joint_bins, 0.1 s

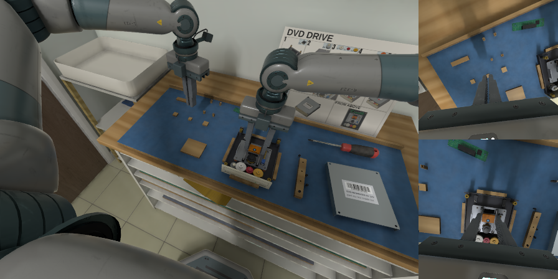R joints 97 13 -97 107 -85 83 -86, 508 34 50, 0 0 -100, -1 -100 0, 42. L joints 111 49 -111 107 -79 81 41, 582 293 94, 0 0 -100, -24 -97 0, 5. Torso joints 590. Camera 127 32 511, 59 25 -77, 39 -92 0

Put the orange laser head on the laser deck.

132 129 128 130 132 127 136 83 128 126 128 127 128 128 129 90 128
